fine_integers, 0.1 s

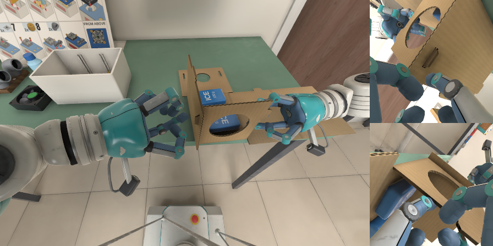R 337 -152 60, -10 95 -31, 13 32 94, 6, tips 0 0 123, 19 0 91, 0 19 91, -19 0 91. L 305 5 123, 49 -81 -31, -4 34 -94, 6, tips 0 0 124, 19 0 91, 0 -19 91, -19 0 91. Base. Head 0 54. Camera 149 0 322, 58 0 -81, 0 -100 0
33711,-15227,5990,-722,-24180,-17487,587,0,-16,12333,1915,0,9103,0,1912,9120,-1921,0,9117,30533,517,12305,-4508,22228,-15415,638,0,37,12352,1920,0,9109,0,-1941,9065,-1928,0,9062,0,0,0,12,9488

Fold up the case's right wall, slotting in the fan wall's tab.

32767,-14830,5972,-940,-24243,-17559,549,0,-36,12345,1978,0,9087,0,1899,9116,-1932,0,9110,30529,524,12302,-4506,22227,-15412,626,0,-4,12297,1849,0,9191,0,-1959,9140,-1909,0,9099,5,0,0,26,9488
